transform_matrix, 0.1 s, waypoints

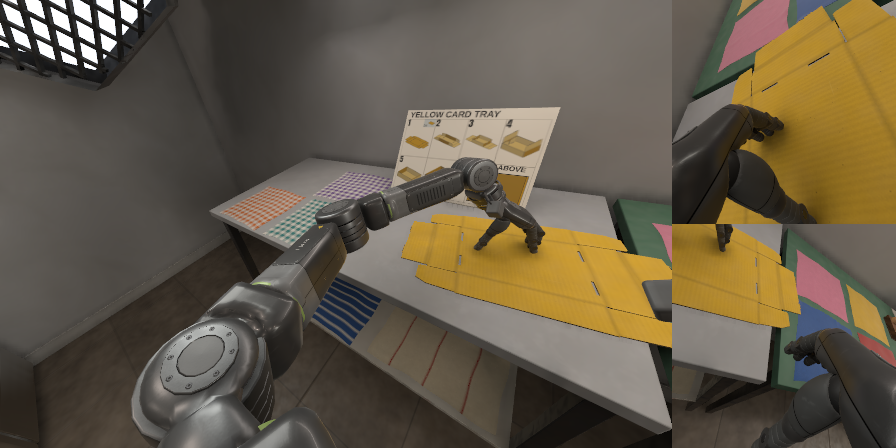R 433 -56 958, 0 0 -100, 100 0 0, 96, tips 15 -12 123, 21 106 124, 4 106 125, -13 107 122, -28 104 102. L 673 205 855, 1 -1 -100, -68 73 -2, 96, tips 15 12 123, 21 -106 124, 4 -108 125, -13 -107 122, -28 -104 102. Base. Head 55 30. Camera 129 75 1281, 41 71 -58, 81 -57 -13
right matrix: 0.000 1.000 -0.003 0.433 1.000 0.000 -0.001 -0.056 -0.001 -0.003 -1.000 0.958; gripper: 0.096; thumb: 0.015 -0.012 0.123; index: 0.021 0.106 0.124; middle: 0.004 0.106 0.125; ring: -0.013 0.107 0.122; little: -0.028 0.104 0.102
left matrix: -0.734 -0.679 0.014 0.673 -0.679 0.734 -0.008 0.205 -0.005 -0.015 -1.000 0.855; gripper: 0.096; thumb: 0.015 0.012 0.123; index: 0.021 -0.106 0.124; middle: 0.004 -0.108 0.125; ring: -0.013 -0.107 0.122; little: -0.028 -0.104 0.102
base: 0.000 0.000 0.000
head: 0.960 0.524

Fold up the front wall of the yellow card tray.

right matrix: 0.001 1.000 -0.002 0.434 1.000 -0.001 -0.001 -0.057 -0.001 -0.002 -1.000 0.958
left matrix: -0.735 -0.678 0.002 0.667 -0.678 0.735 0.000 0.207 -0.002 -0.002 -1.000 0.851; middle: 0.004 -0.106 0.125
head: 0.946 0.526
